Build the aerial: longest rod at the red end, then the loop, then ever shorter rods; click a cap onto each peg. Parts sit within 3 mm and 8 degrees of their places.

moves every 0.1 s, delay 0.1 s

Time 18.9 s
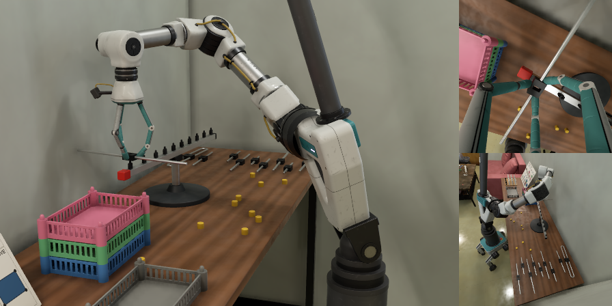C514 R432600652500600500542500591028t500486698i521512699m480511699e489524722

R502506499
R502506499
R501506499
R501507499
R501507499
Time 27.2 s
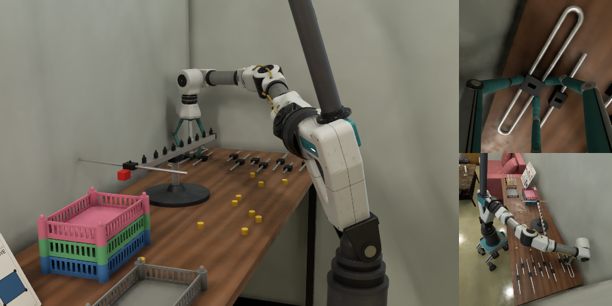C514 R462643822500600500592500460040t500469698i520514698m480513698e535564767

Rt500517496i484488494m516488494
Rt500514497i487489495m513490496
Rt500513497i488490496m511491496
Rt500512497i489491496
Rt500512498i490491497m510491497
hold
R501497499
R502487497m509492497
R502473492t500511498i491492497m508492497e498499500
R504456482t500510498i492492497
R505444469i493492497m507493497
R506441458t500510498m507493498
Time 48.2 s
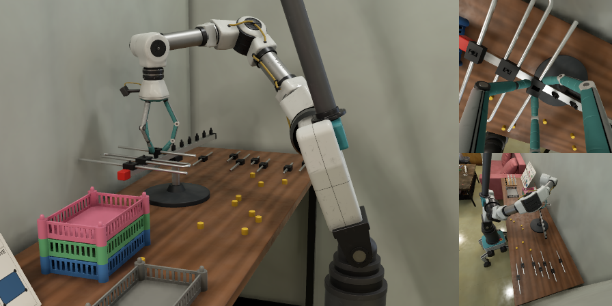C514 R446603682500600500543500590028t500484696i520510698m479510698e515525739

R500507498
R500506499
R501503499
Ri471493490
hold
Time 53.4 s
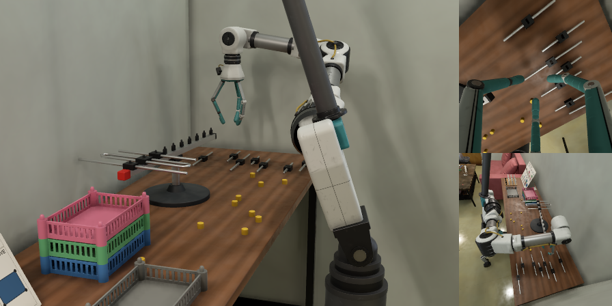C514 R503606793499600499600501505051t500469699i528516699m473516699e588546762

R514547525501525499500
R512550520501525500500
R509550515501521500500
R506545509
R503534504
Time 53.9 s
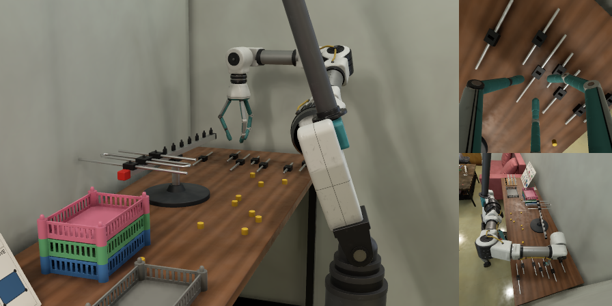C514 R508625802500600500596500472051t500469699i528516699m473516699e590549763

R502520500
R501508499
hold
hold
R501507499
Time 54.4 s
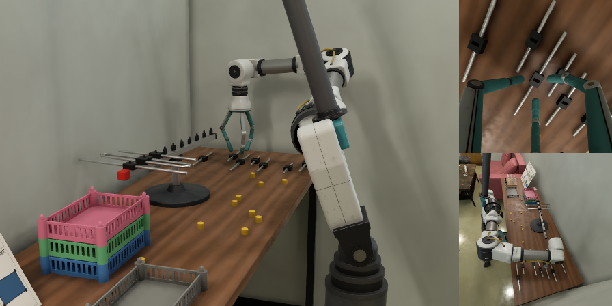C514 R508632803500600500595500469051t500469699i528516699m473516699e590550764

R501515500
R501523500
R500525500t500502500i498499500m502499500
R501522499i497499500
R501516499t500509498i488493497m511493497
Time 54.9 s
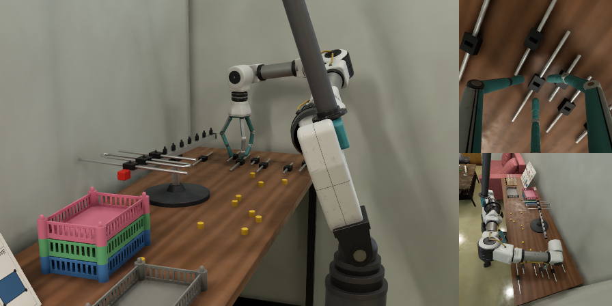C514 R508640803500600500595500469048t500470699i527515699m474515699e589552765

R501510499t500502500i498499500m502499500
Rt500506499i492495498m508495498
Rt500498501i502502501m499502501
Rt500500501i502502501m497502501
Rt500504501
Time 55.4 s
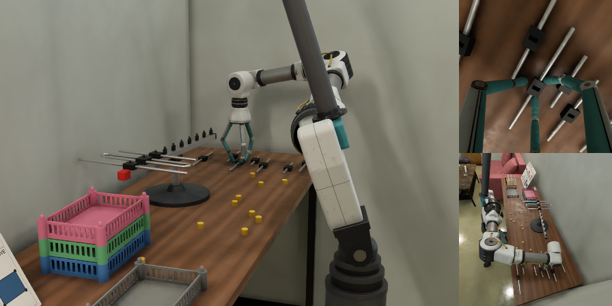C514 R508643803500600500595500469039t500475699i523512699m477512699e589553765

Rt500511501m499501501
Rt500507500
Rt500504498i490494498m510495498
Rt500503500i498499500m502499500
Rt500500501m501500500
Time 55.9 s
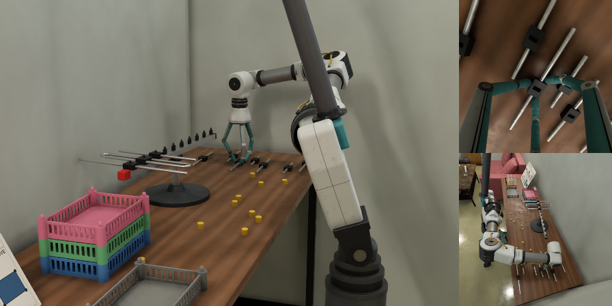C514 R508643803500600500595500469032t500484699i522512699m478512699e589553765

Rt500508498i490495497m511494497
Rt500516493i478488492m522487492
Rt500521491i472484489m528484489
Rt500519492
Rt500517493
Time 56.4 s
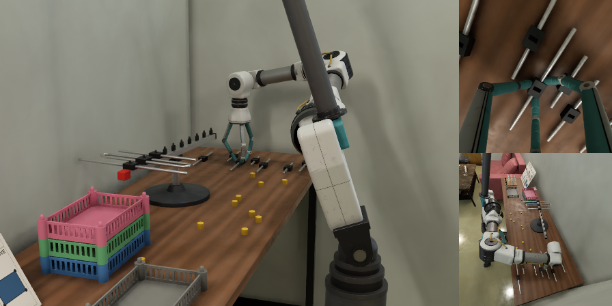C514 R508643803500600500595500469028t500488698i520512699m479512699e589553765

Rt500517494
hold
hold
R501486498
R500472496
R499453490e502493497
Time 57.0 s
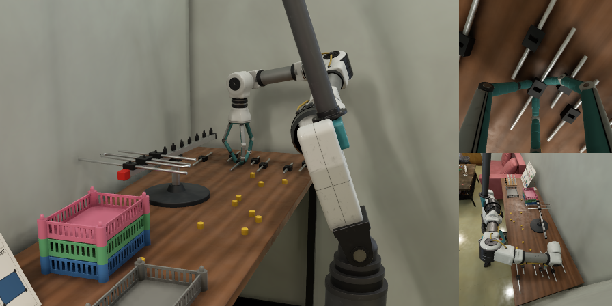C514 R508642803500600500595500469028t500487698i521512699m479512699e589552764

R498440482
R496435473
R494434464
R491440455
R488445449
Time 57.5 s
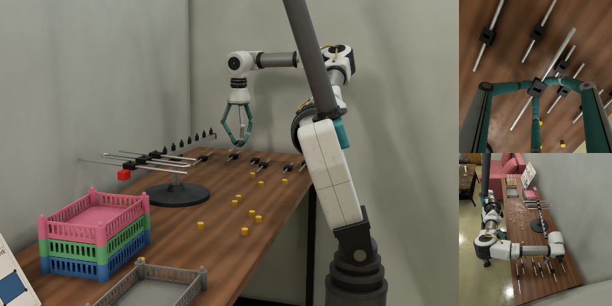C514 R507620795500600501595500469028t500487698i521512699m479512699e591545761

R485451443
R483457440t500517494i472485489m528485489
R480462436499496500500
R478467435499491500500
R476472433499482500500
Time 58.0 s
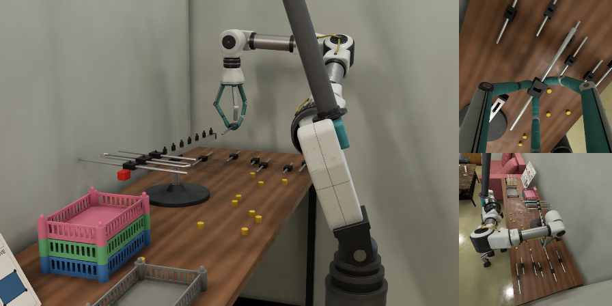C514 R500602773500600501596500471028t500487698i520512699m479512699e588537758

R474476433499474500500
R472480432499468500500
R471482432499465500500
R469486432499464500500
R467488433499463501500
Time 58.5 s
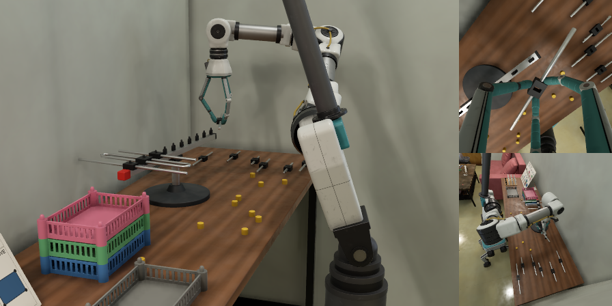C514 R489594747501600501600499507028t500487698i520512699m479512699e575530756

R464491433499463501500
R463494434499463501500
R461496435499464501500
R460499436499464500500
R458502437499464500500
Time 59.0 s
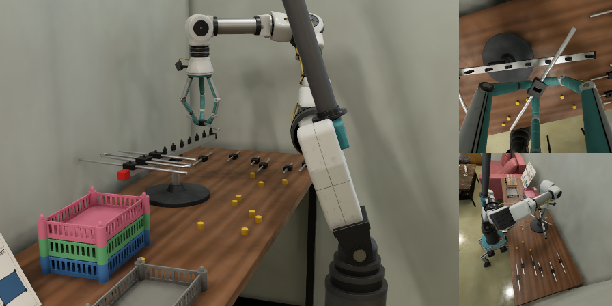C514 R474591721500600501584499554028t500487698i520512699m479512699e556520749

R456505438499464501500e439492480
R455510440499465501500t500516495i472486489m529486489e436502484
R457514445499468501500e435514490
R464517456499477501500e443520496
R474518469499487501500e456522501
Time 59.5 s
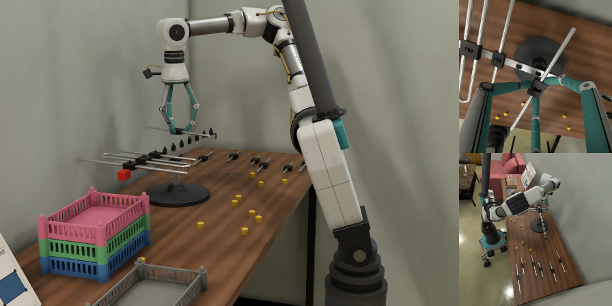C514 R456594699501600501550499587028t500487698i521512699m479513699e531519742

R486513482e474517504
hold
hold
hold
hold
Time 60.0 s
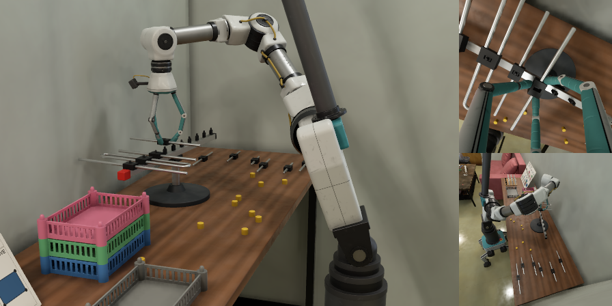C514 R451599693500600500543500590028t500487698i521512699m479513699e525522743

hold
R501500499
R502502499
R502504499
R502505499
R501506499
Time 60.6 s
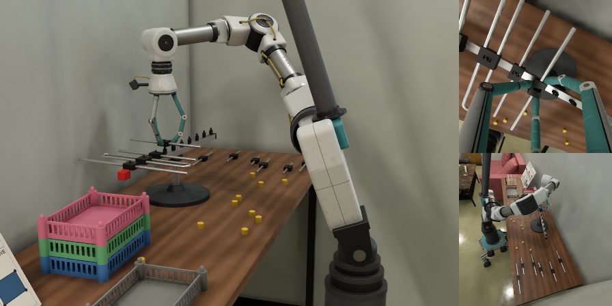C514 R451600693500600500543500590028t500487698i521512699m479513699e525523743

R501506499
R501506499i471487489
R501506498
R501506498
R501507498
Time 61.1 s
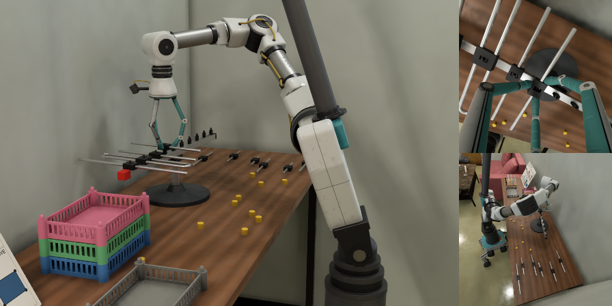C514 R451603693500600500543500590028t500488698i520513699m479513699e525524744

R501507499
R501507499
R501506499
R501504499
hold
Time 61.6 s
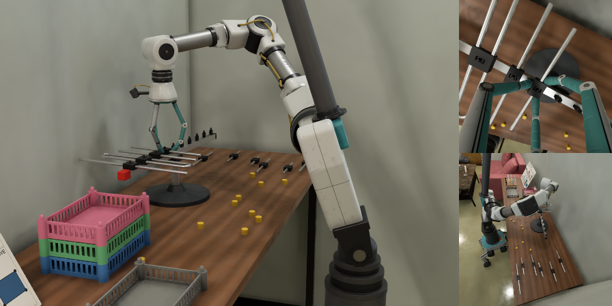C514 R451606693500600500543500590028t500487698i520513699m479513699e524524744

hold
Rt500512496i476489491m524489491
Rt500505499i491496498m509496498
Rt500499500i501500500m499500500
Ri501501500m499501500
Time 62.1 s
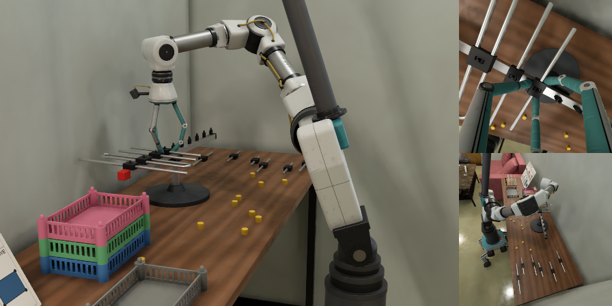C514 R451606693500600500543500590030t500486699i521513699m478513699e524524744

Rt500499499i501501500m499501500
R501500499t500498500i501501500m499501500
Rt500494500i504502500m496502500
Rt500489501i505503500m495502500
Ri503501500m498501500
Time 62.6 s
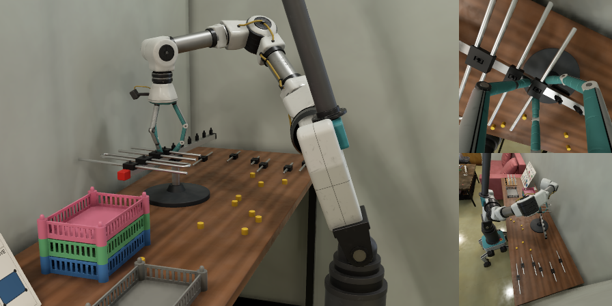C514 R451607693500600500543500590042t500479698i526516699m474515699e524524744

Rt500494501i500499500m501499500
Rt500494501i498498500m503498500
R500497498t500493501i497498500
R500494498
R500488497t500492502
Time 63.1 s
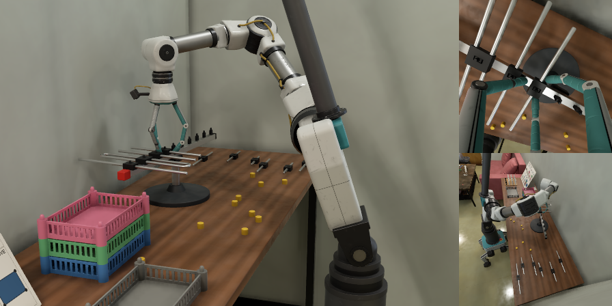C514 R451606693500600500543500590041t500475699i524514699m476514699e524524744

R501482498t500490502i502501501m498501501
R503478506t500488501i504502500m497502500
R507476517500501500500t500487501i503502500
R513479533500507500500t500495500
R519483545500514500500t500504500
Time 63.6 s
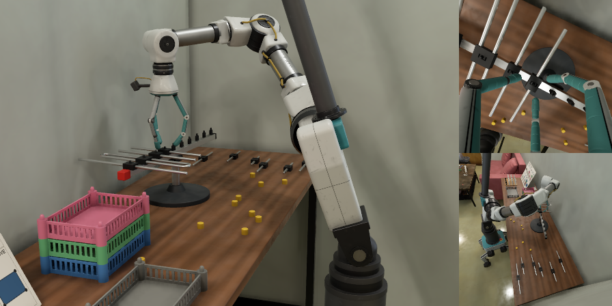C514 R453599697500600500545500589055t500461700i527516699m473516699e528524745

R523486552500521500500t500506499e535516527
R527490554500524500500
R528493553500525499500t500502500
R530494552501525499500
R532495551501525499500
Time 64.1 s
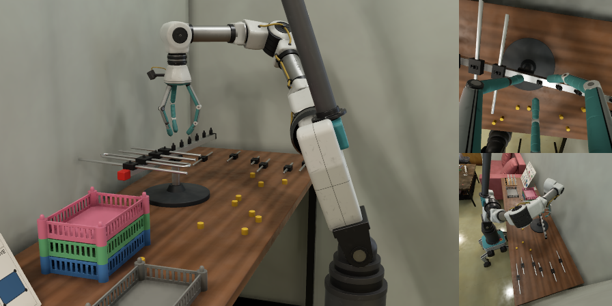C514 R462595718500600499570501572051t500468700i527516699m473516699e544530756

R534496550501526500500
R536498550501526500500
R537499549501526500500
R538500547501525499500
R539500546501525499500e535536517
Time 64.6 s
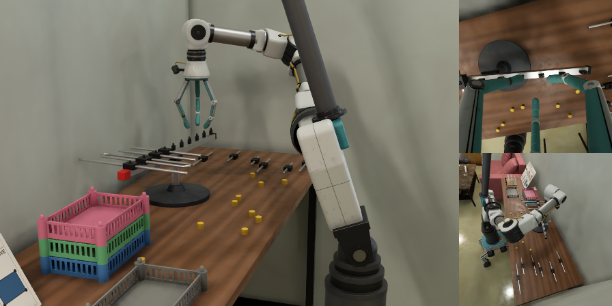C514 R478595740499600500592501540051t500468700i527516699m473516699e560542765

R540501545500525499500e538530512
R541502544501526499500e542521506
R543503542501526499500e546510499
R544503541501526499500e551497491
R546504540501525499500e556481480
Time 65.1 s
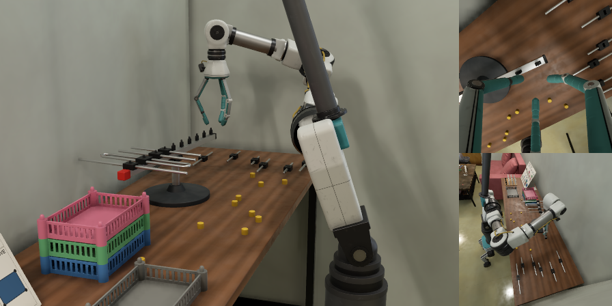C514 R492596756500600500600500510051t500468700i527516699m473516699e577550767

R548504540500525500500e557468471
R549506539500526500500e554472470
R550507538500526500500
R553509537501522500500
R555511537501516500500
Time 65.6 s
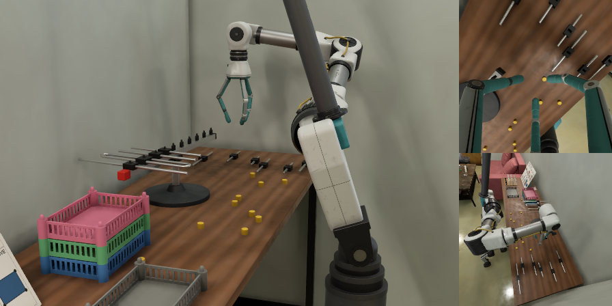C514 R511599771500600499597500476051t500468700i527516699m473516699e599541756

R559513537501509500500
R562514536
R564517534500502499500
R565519532
R565522529e536522483
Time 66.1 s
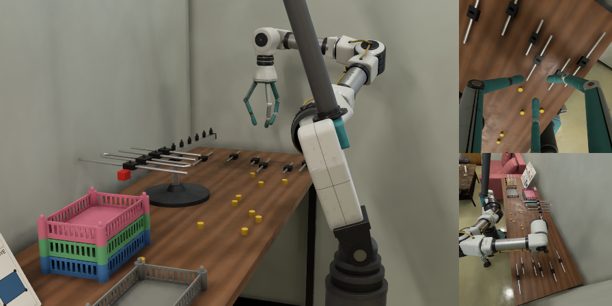C514 R535605786500600500595500468051t500468700i527516699m473516699e616544747

R565525527e534524483
R564530524e532525483
R562535521e530522481
R556542516e527522483
R549547512
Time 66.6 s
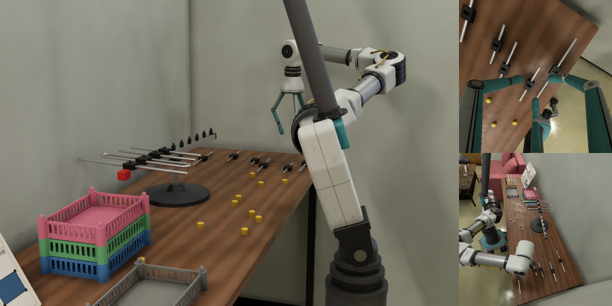C514 R559618795500600499595500468051t500468700i527516699m473516699e629553739

R536546508
R523539503
R511526501
hold
R502504499
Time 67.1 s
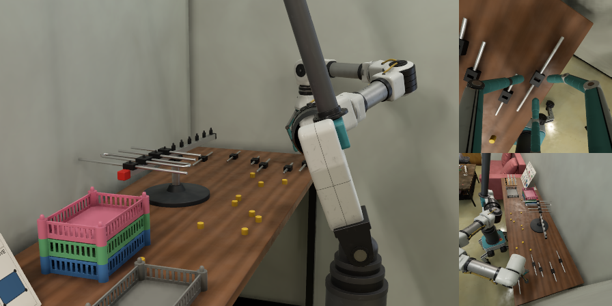C514 R569632797500600500595500468051t500468700i527516699m473516699e634558735

hold
hold
hold
R501507500
R501515500
R500523500
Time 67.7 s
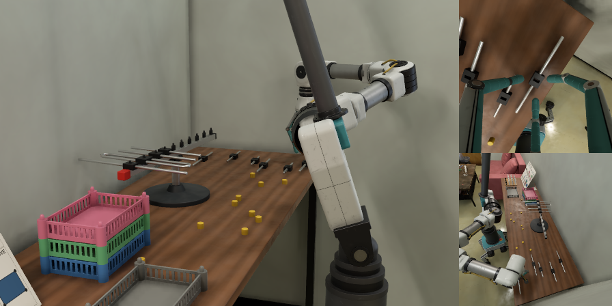C514 R569633797500600500595500468051t500468700i527516699m473516699e635559735

R500525499t500503500i498499500m502499500e500514506
R500522499t500503499
R501517498t500510497i488493497m512493497
R501510499t500502500i498499500m502499500
Rt500506499i492496498m508496498
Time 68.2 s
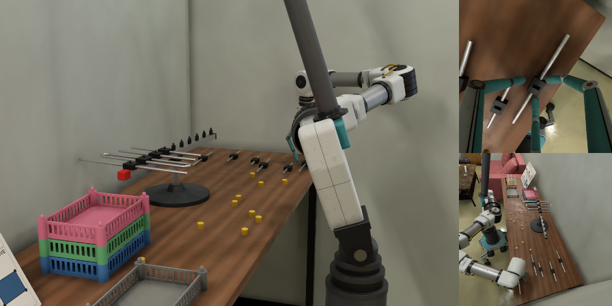C514 R569642798500600500595500468037t500476698i522512698m478512698e635562736

R500501499t500497501i501502501m498502501
Rt500500501i502502501m498502501
Rt500504501
Rt500511500
Rt500511500
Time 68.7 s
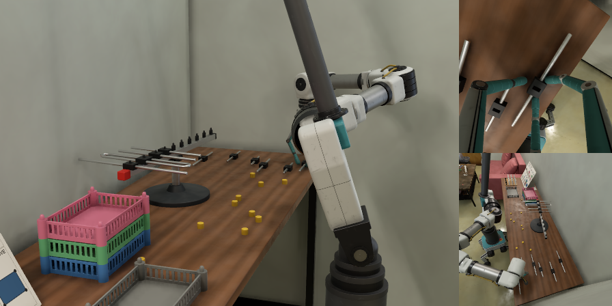C514 R569643798500600500595500468037t500481699i524514699m476514699e635562736

Rt500503499i491495498m509495498
Rt500508496i480488494m520488494
Rt500516493i472484490m528483490
Rt500519493i472486490m528486490
hold
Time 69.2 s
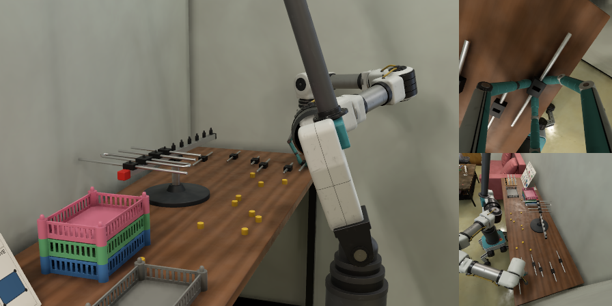C514 R569643798500600500595500468028t500485698i521510699m479510699e635562736

hold
R498486496i472486490m528486490
R493473492
R482459483
R472451475e491484504
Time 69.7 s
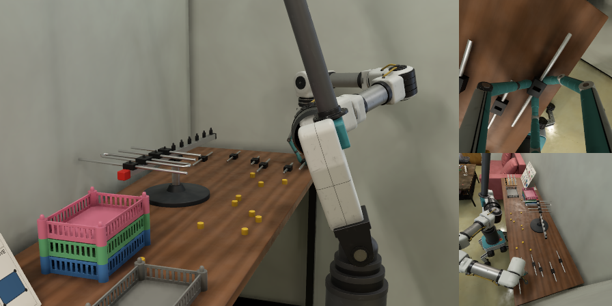C514 R568639797500600500595500468028t500486698i521511699m480511699e634560736

R463450467e488484507
R457451462
R453455459
R451458457t500517494i472485489m528485489
R450461455
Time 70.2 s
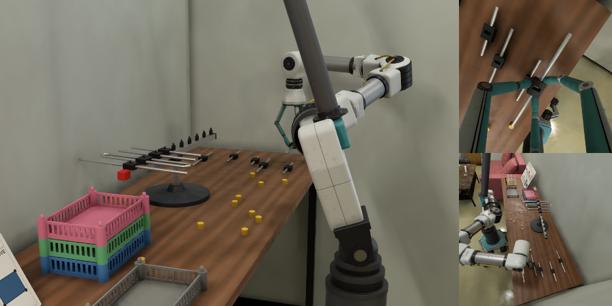C514 R552621784500600500595500468028t500486698i521511699m480511699e629552739

R449463454
R449465454
R447467454500498501500e463488526
R447469453500489501500e458493529
R446470452499480501500
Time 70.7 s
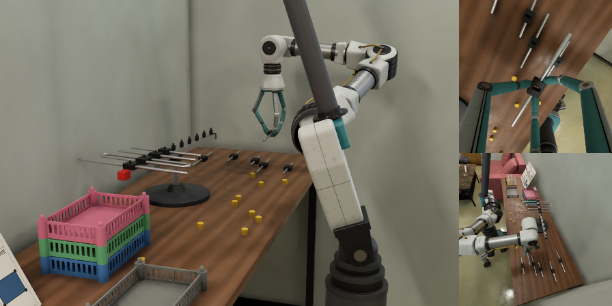C514 R531607767500600501595500469028t500486698i521510699m480511699e616546747

R446472452499472500500
R446473452499468500500e444486524
R446474452499466500500e441481519
R445475451499466501500e439477514
R444477450499466501500e437477510
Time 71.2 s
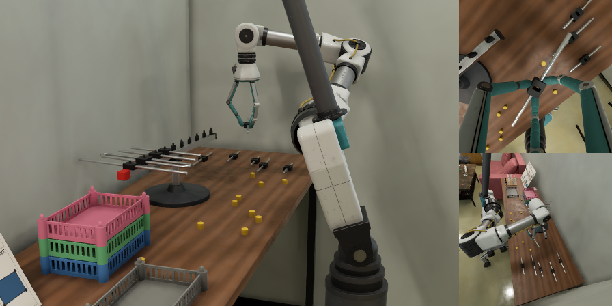C514 R510596749501600501600499507028t500486698i521510699m480511699e594539757

R444479450499466501500e437473503
R444481450500466501500t500516494m527484489e438468495
R443483449499466501500e438466488
R443487449499465501500e437469485
R442490449499465501500e435475484
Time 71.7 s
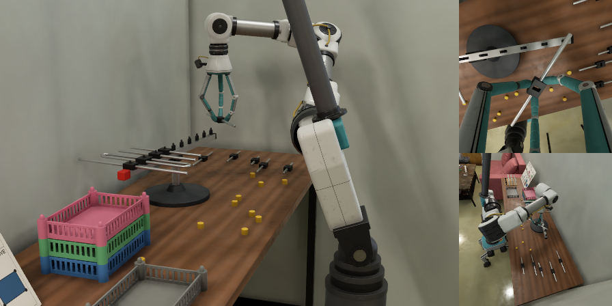C514 R487589730501600501586499550028t500485698i520511699m479510699e569525754

R442495449499465501500
R443501449499466501500
R446512452499468501500
R451523457499471501500
R464530468499479501500e454507494
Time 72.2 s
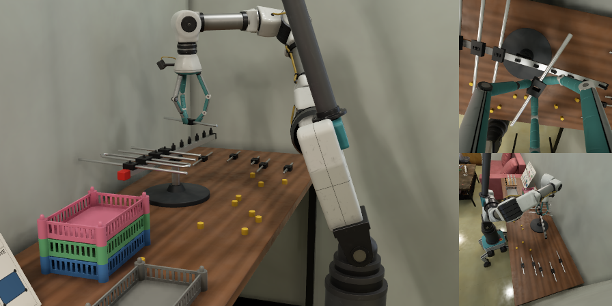C514 R464589711501600501555499584028t500485698i520511699m479510699e544517745

R478530480e469512501
R491522490e484512506
Rt500516495i473484489m528485489
hold
hold
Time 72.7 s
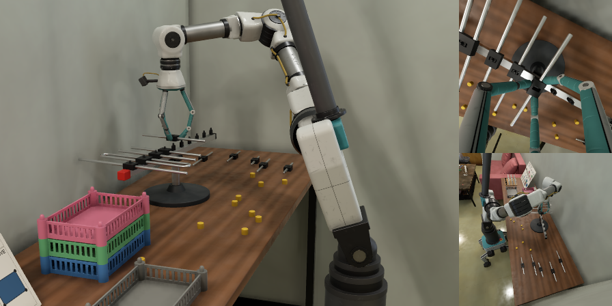C514 R456599705501600500542500591028t500485698i521510699m479510699e536520745

hold
hold
R501500499
R502501498
R502503499
R502504499
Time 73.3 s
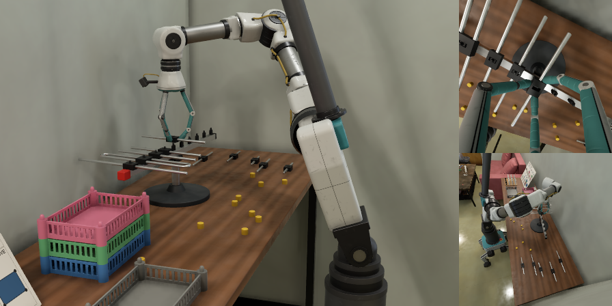C514 R457599704500600500542500591028t500485698i521510699m480510699e536520745

R501505499
R501506499
R501507498
R501507498
R501507498
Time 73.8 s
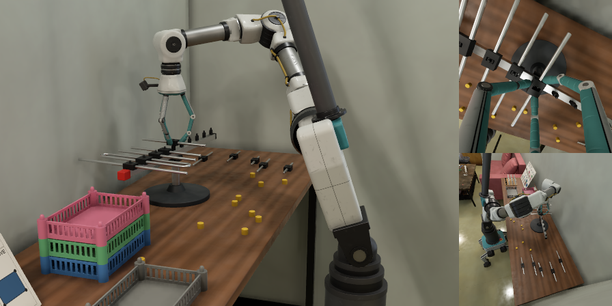C514 R457602704500600500542500591028t500485698i521510699m480510699e536521746

R501506499
R501506499
R501506499
R501506499
R501504499
